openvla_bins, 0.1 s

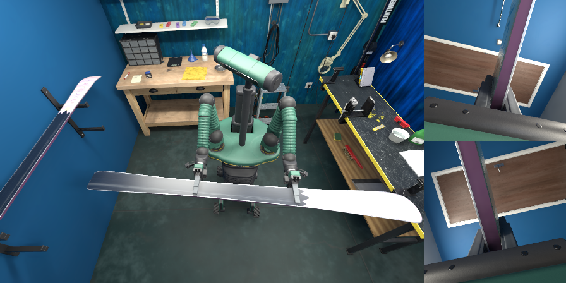R -86 265 996, -11 77 -63, 4 63 77, 17. L 410 294 942, -11 77 -63, -5 -64 -77, 14. Base. Camera 1176, -5 -64 -77

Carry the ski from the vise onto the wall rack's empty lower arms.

128 128 128 128 128 128 1 127 128 128 128 128 128 0 134 127 115
